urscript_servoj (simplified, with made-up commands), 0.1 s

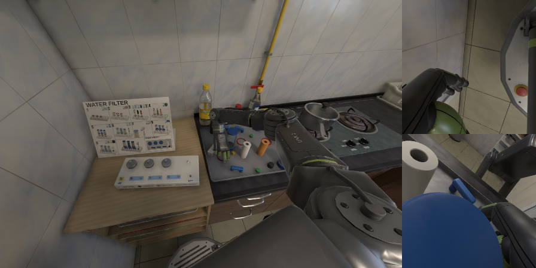R joints 74 40 -99 58 109 -99 -148, 443 -327 846, 0 -1 -100, -97 25 0, 66, tips 15 7 125, 24 88 126, 6 87 126, -10 40 66, -21 39 60. L joints 23 28 -122 59 58 -36 103, 28 256 487, -76 -24 -61, -39 -59 71, 96, tips 15 12 123, 21 -106 124, 4 -106 125, -13 -107 122, -28 -104 102. Torso joints 471. Base. Head -25 45. Camera 96 -35 1443, 64 -30 -71, -42 -91 0
right: servoj([1.2896, 0.6923, -1.7242, 1.0117, 1.8960, -1.7277, -2.5895])
right: rq_move(80)
right: set_thumb([0.015, 0.007, 0.125])
right: set_index([0.024, 0.088, 0.126])
right: set_middle([0.006, 0.087, 0.126])
right: set_ring([-0.010, 0.040, 0.066])
right: set_little([-0.021, 0.039, 0.060])
left: servoj([0.4091, 0.4895, -2.1270, 1.0246, 1.0147, -0.6336, 1.7931])
left: rq_move(0)
left: set_thumb([0.015, 0.012, 0.123])
left: set_index([0.021, -0.106, 0.124])
left: set_middle([0.004, -0.106, 0.125])
left: set_ring([-0.013, -0.107, 0.122])
left: set_little([-0.028, -0.104, 0.102])
set_torso([0.471])
set_base([0.000, 0.000, 0.0000])
set_head([-0.4357, 0.7847])

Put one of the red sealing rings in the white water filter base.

right: servoj([1.2788, 0.6876, -1.7229, 1.0044, 1.8922, -1.7201, -2.5940])
right: set_index([0.024, 0.087, 0.125])
right: set_middle([0.006, 0.087, 0.125])
right: set_ring([-0.010, 0.041, 0.066])
right: set_little([-0.021, 0.040, 0.060])
set_head([-0.4338, 0.7847])
